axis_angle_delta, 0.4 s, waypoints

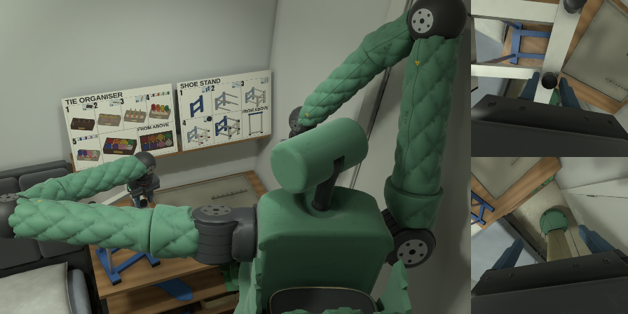R 444 -15 581, 0 0 -100, 0 -100 0, 110. L 559 506 306, 8 6 -99, 57 -82 0, 40. Base. Camera -689 285 1579, 77 -7 -64, -3 -100 7

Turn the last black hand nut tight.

right position: 0.0 0.0 0.0
left position: 0.0 0.0 0.1; rotation: -0.22 0.25 0.94 17.2
base: 0.0 0.0 0.0
